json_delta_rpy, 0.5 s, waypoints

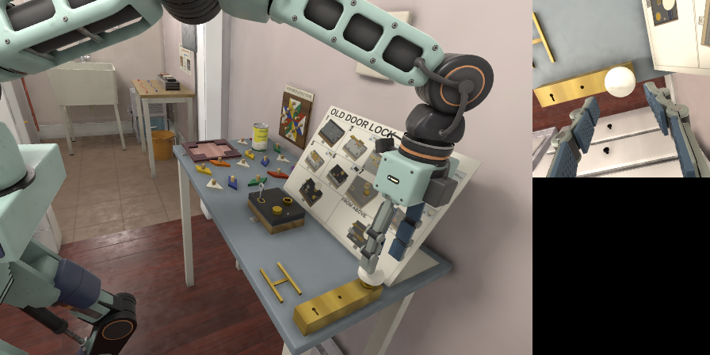R 646 -239 118, 0 0 -100, 99 15 0, 62. Base. Camera 308 -491 429, 34 82 -46, 94 -34 9

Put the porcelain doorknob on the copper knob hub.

{"arm": {"position": {"x": 0.2, "y": 11.0, "z": -36.9}, "rotation": {"roll": 0.2, "pitch": -0.5, "yaw": 0.0}}}
